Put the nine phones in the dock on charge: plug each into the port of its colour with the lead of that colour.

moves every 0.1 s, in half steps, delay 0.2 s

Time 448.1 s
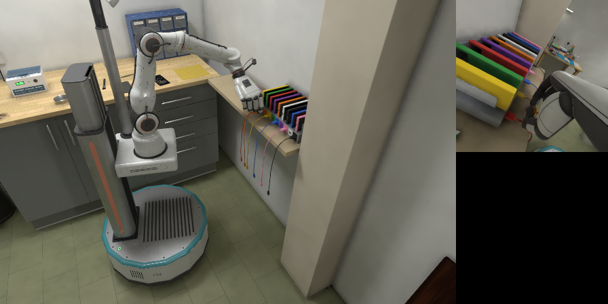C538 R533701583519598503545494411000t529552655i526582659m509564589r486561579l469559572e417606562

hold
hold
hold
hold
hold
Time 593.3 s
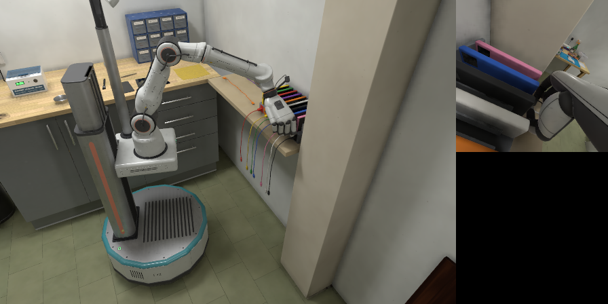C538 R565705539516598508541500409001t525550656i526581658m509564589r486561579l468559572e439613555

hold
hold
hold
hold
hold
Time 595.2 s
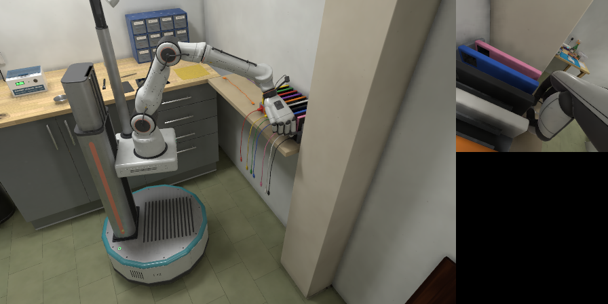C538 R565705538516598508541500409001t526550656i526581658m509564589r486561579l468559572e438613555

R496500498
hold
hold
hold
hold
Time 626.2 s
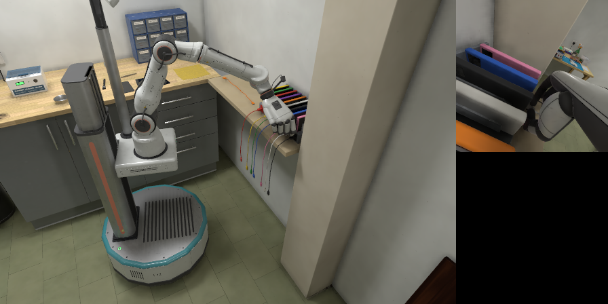C538 R566705539522597507545496411001t525550655i526581658m509564589r486561579l468559572e435611554

hold
R500496500
hold
R500496500
R500496498
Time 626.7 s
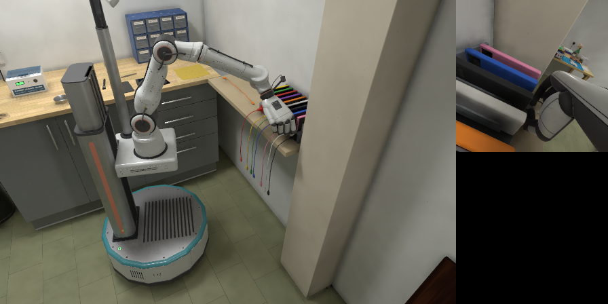C538 R566705539522597507545496411001t525550655i526581657m509564589r486561579l468559572e435611554

hold
hold
hold
hold
hold
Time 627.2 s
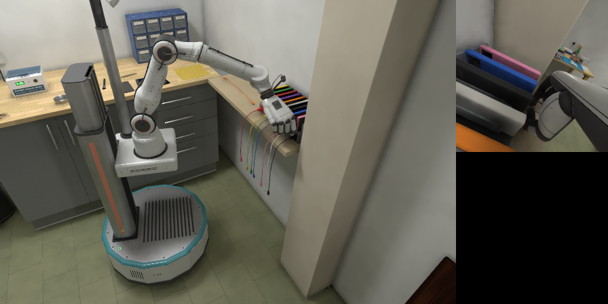C538 R566704539522597507545496411001t525550655i526581657m509564589r486561579l468559572e435611554

hold
hold
R496498498
hold
R494498498
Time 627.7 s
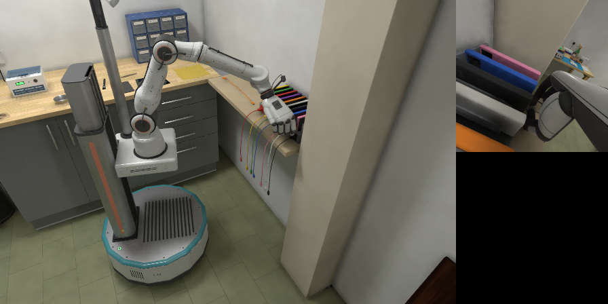C538 R566704539522597507545496411001t525550655i526581657m509564589r486561579l468559572e435611554

R496500498
R498502498
hold
hold
R496498500
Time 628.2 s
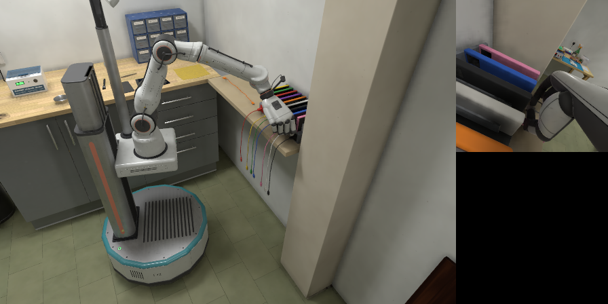C538 R565705539522597507545496411001t525550655i526581657m509564589r486561579l468559572e435611554

hold
hold
hold
R498498498502500502500
R500498498504500502500
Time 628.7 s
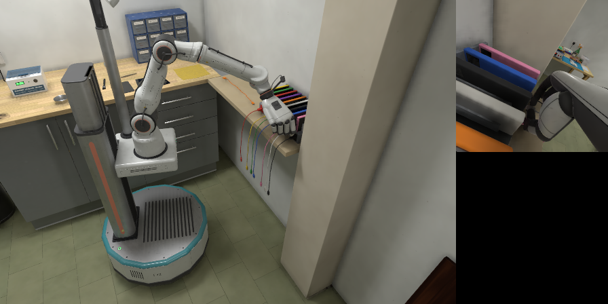C538 R565705539522597507545496411001t525550655i526581657m509564589r486561579l468559572e435611554

R500498498506500503500
R498496500506500503500
R498496500506500502500
R498498498506500502500
hold
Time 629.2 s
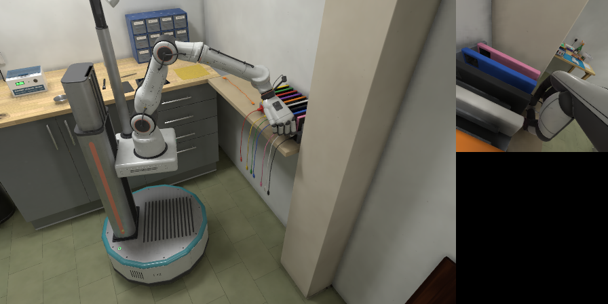C538 R565705539520597511545501411001t525550655i526581657m509564589r486561579l468559572e436611554

Rt500508496i501493496
hold
hold
hold
R500498498
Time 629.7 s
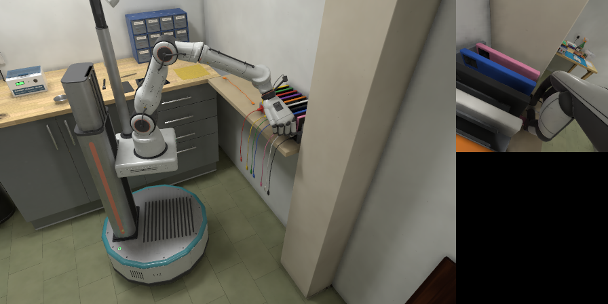C538 R565705539519597513545504411001t524550655i526581657m509564589r486561579l468559572e436611553

hold
R500498500
R500498502
R502498502
hold
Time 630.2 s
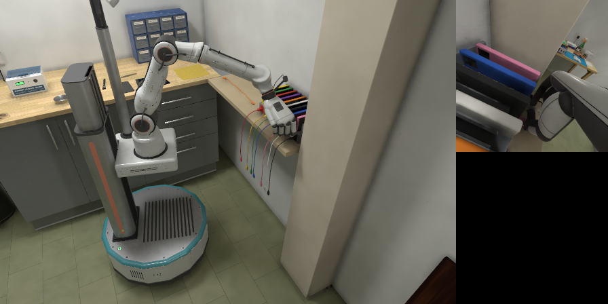C538 R566705539519597513545504411001t524550655i526581657m509564589r486561579l468559572e436611553

hold
R498498500
hold
hold
hold
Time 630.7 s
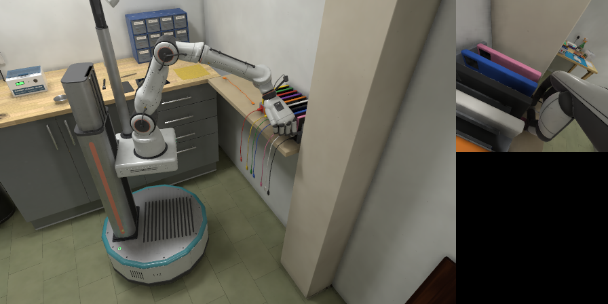C538 R566705539519597513545504411001t524550655i526581657m509564589r486561579l468559572e436612553

R500498500
hold
R500498502
hold
hold
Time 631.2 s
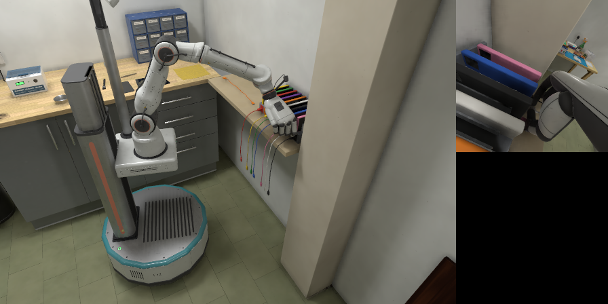C538 R566705539519597513545504411001t524550655i526581657m509564589r486561579l468559572e437612553

hold
hold
Rt502509496i501493497
hold
R500500500500502500500
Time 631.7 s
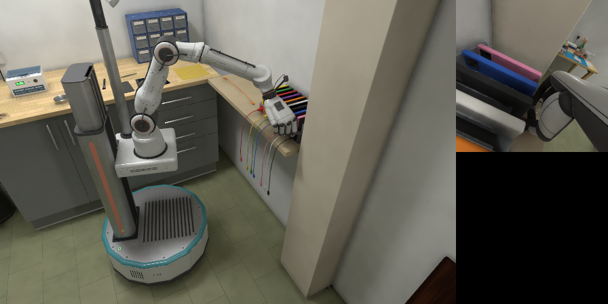C538 R566705539519597513545504411001t523550655i526581657m509564589r486561579l468559572e437612553

R500500500498504502500
R498500500498506502500
R498500500500506502500
R498500498500506502500
hold
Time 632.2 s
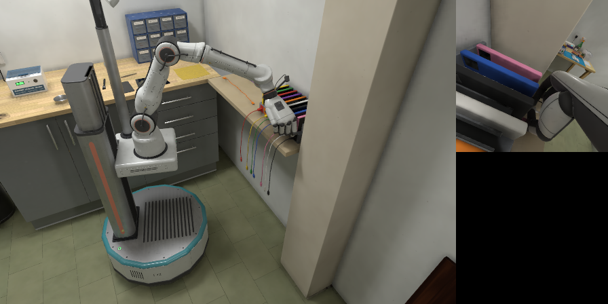C538 R566705539519598512542503409001t523550655i526581658m509564589r486561579l468559572e438612554

R498500500500502500500
hold
hold
hold
hold
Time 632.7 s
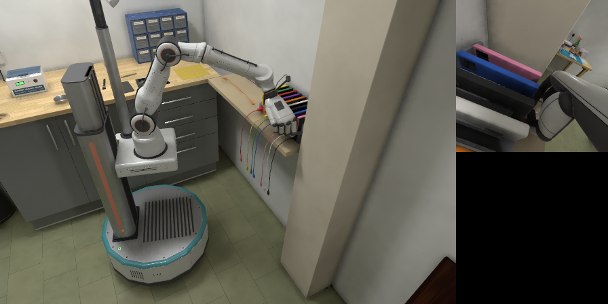C538 R566705539518598512539504408001t523550655i526581658m509564589r486561579l468559572e439613554

hold
hold
hold
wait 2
R500498500
R500498500500498500500
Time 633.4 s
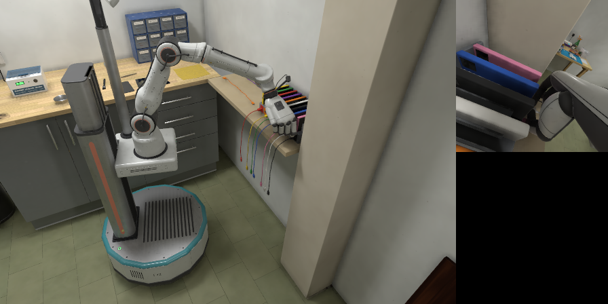C538 R566705539518598512539504408001t523550655i526581658m509564589r486561579l468559572e439613554

hold
R500498500500498498500
hold
R500498500502498500500t503508496
hold
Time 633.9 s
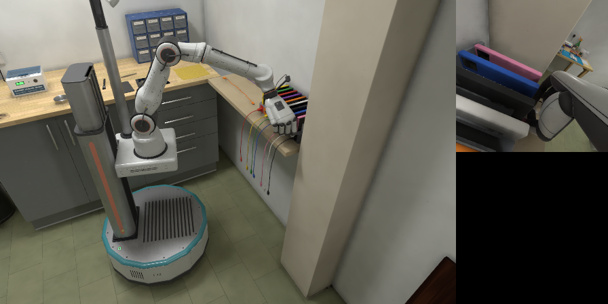C538 R567705539519598512541503409001t523550655i526581658m509564589r486561579l468559572e438613554

hold
R496498500
R492496499498498498500
R490496495498496498500
R487496493498494500500
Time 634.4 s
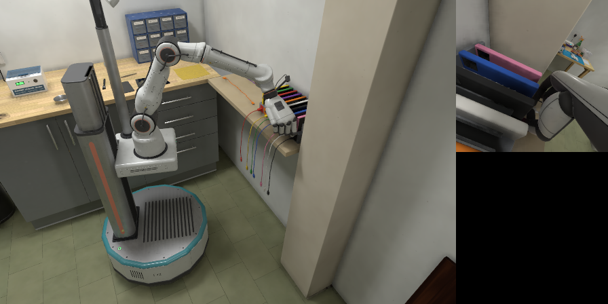C538 R566705539518598512541504409001t525550655i526581658m509564589r486561579l468559572e438612554

R485498493498492500500
R485496493498492498500
R485496493498494498500
R490498495500494498500
R494498497500496500500
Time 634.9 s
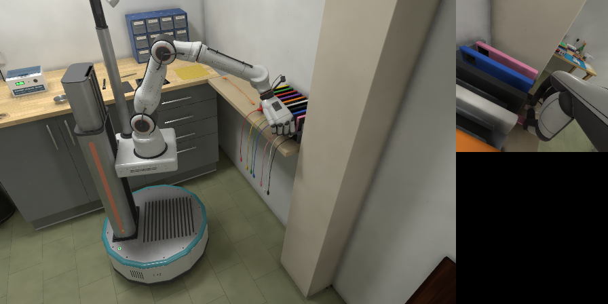C538 R563704537519598511547501412001t525550655i526581658m509564589r486561579l468559572e434611553

hold
hold
hold
hold
hold
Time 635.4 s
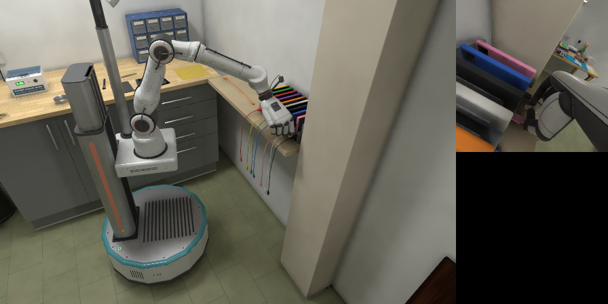C538 R562704537518598512549501413001t525550655i526581658m509564589r486561579l468559572e432610553

hold
R498498500
hold
Rt500509496
Rt500510495i502491495
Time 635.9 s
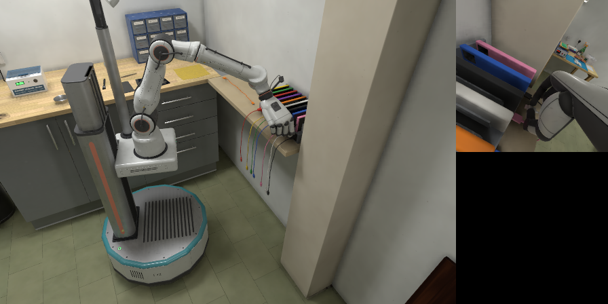C538 R563704537518598512549501413001t525550655i526581658m509564589r486561579l468559572e433610553

R496496498
R490490495
R483484493
R475476490498502500500
R469468486496502500500
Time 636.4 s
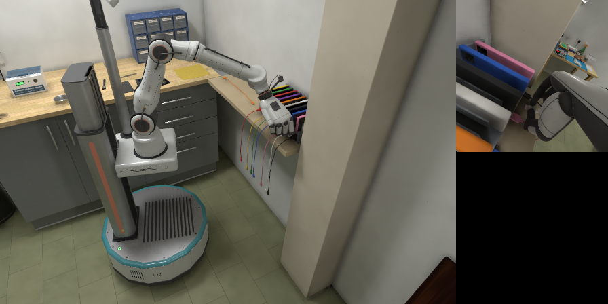C538 R561703536519598512549501413001t524550655i526581658m509564589r486561579l468559572e432610553

R460456481494502500500
R452446478494502502500
R446434480494502502500
R447424486492502503500
R450416496492498505500
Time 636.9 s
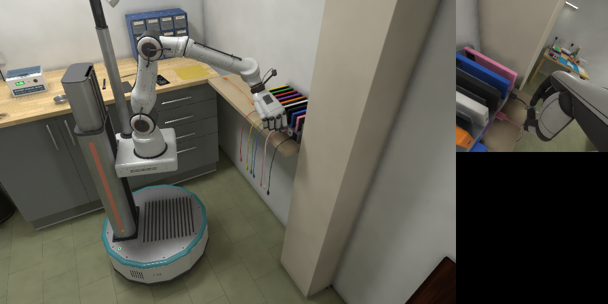C538 R552693532519598507547498412001t524550655i526581658m509564589r486561579l468559572e422606552

R454410508494494504500
R460402521498488502500
R465394533498484502500
R467388543498482502500
R472386546500482502500
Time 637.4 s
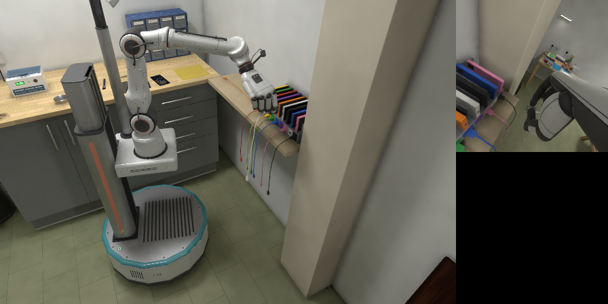C538 R539669533517598503552494415001t524550655i526581658m509564589r486561579l468559572e405604552

R474386548502480502500
R472384548502480502500
R472386548500480502500
R474384548500480500500
R476394548502480500500
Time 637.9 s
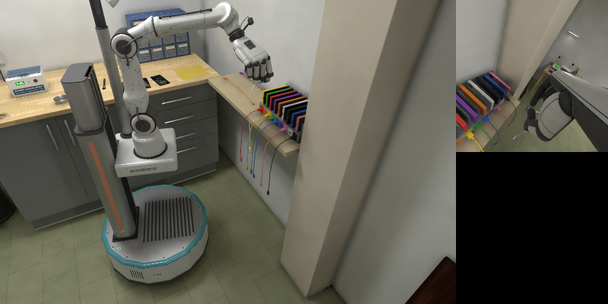C538 R531639545516599505565493425001t524550655i526581658m509564589r486561579l468559572e396603552

R478404550502480502500
R484418551500480502500
R490434553500480502500
R496454554502482500500
R503472556502482500500
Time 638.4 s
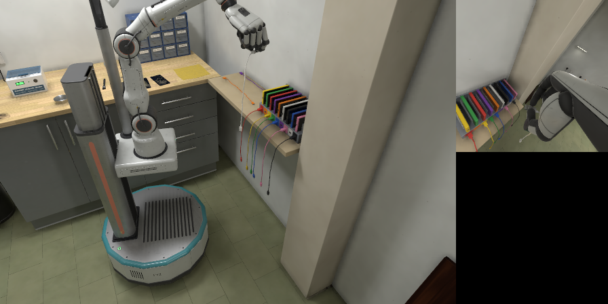C538 R525613558515599507577493437001t524550655i526581658m509564589r486561579l468559572e398603552

R509488555502482502500
R511496555502482500500
R513500555502482500500
R511498555502482500500
R511498555502482500500
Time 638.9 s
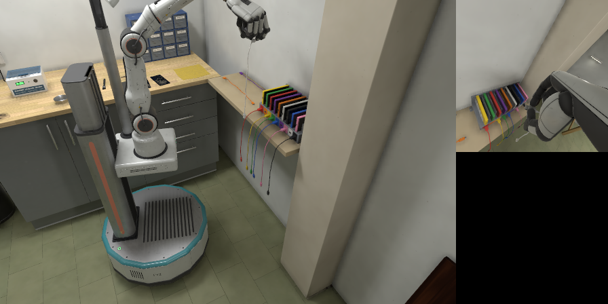C538 R526608573513599509587493451001t524550655i526581658m509564589r486561579l468559572e404604553

R511498555502484498500
R511498555502484498500
R511500555500484500500
R511498555502482500500
R510500553502482500500
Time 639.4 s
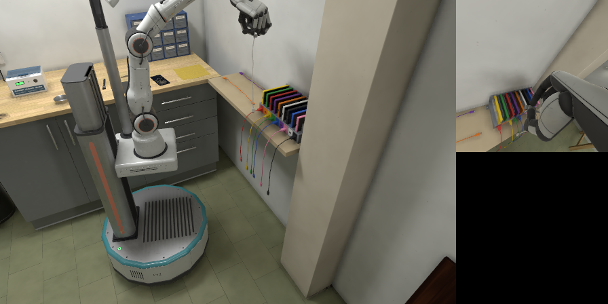C538 R529608589511599511593493465001t524550655i526581658m509564589r486561579l468559572e409604556

R510498553502484500500
R510498553502484500500
R511498555502484498500
R510498553502482498500
R511498555502482500500
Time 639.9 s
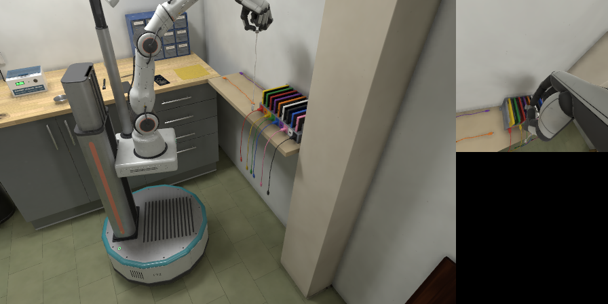C538 R532608604509599513598494480001t524550655i526581658m509564589r486561579l468559572e416605560

R510500553502484500500
R510500553502484500500
R510498553502484500500
R510498553502484498500
R510498553502482498500
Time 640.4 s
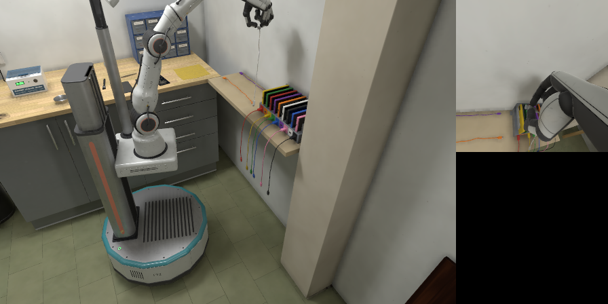C538 R535608620507599514600494496001t524550655i526581658m509564589r486561579l468559572e424608566

R508498552502484500500
R508498546502486500500
R507498538502488500500
R504496530500490500500
R504498520500492500500
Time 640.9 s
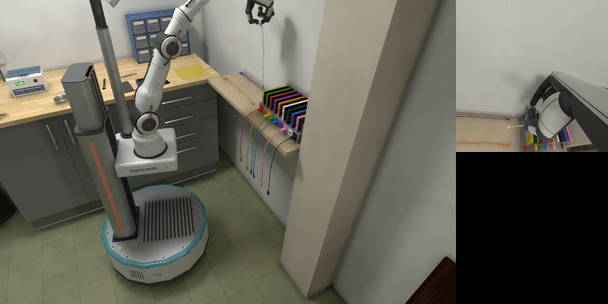C538 R537608634505599515599494510001t524550655i526581658m509564589r486561579l468559572e434613573

R503498512
R500496502502498500500
hold
hold
hold
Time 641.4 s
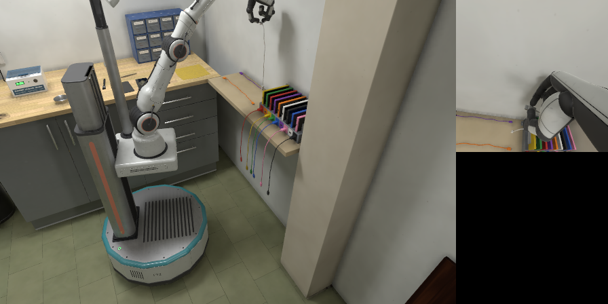C538 R538608639504599515599494515001t524550655i526581658m509564589r486561579l468559572e441618578

R498498498
hold
hold
hold
hold
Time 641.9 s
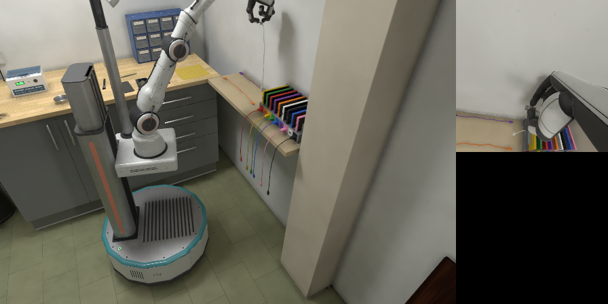C538 R538608639504599515599494515001t524550655i526581658m509564589r486561579l468559572e440618578

hold
hold
R498496494t502509496
hold
hold
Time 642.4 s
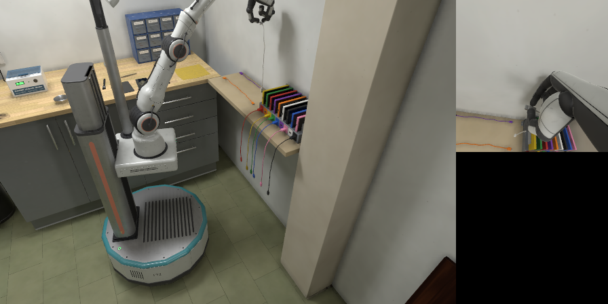C538 R538608639504599515599494515001t524550655i526581658m509564589r486561579l468559572e440618578

hold
hold
hold
hold
hold
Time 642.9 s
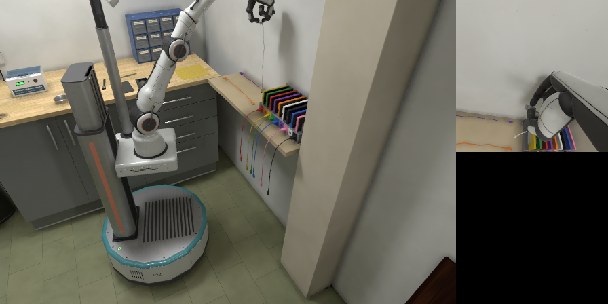C538 R538608639504599515599494515001t525550655i526581658m509564589r486561579l468559572e440618578

hold
hold
hold
hold
hold
